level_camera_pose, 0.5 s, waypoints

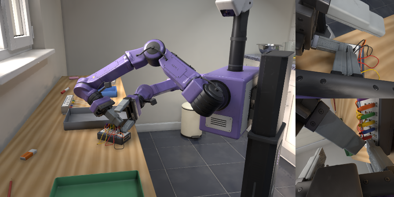R -104 372 931, -42 28 -86, 17 96 23, 89. L -118 388 955, 72 58 -38, -47 -1 -89, 4. Camera 459, 0 29 96, 100 0 0
R474593483458528414517596523089 L470597489572558462453499411004

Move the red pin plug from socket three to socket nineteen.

R473597482459531414520595525094 L469601488572557462453500411000
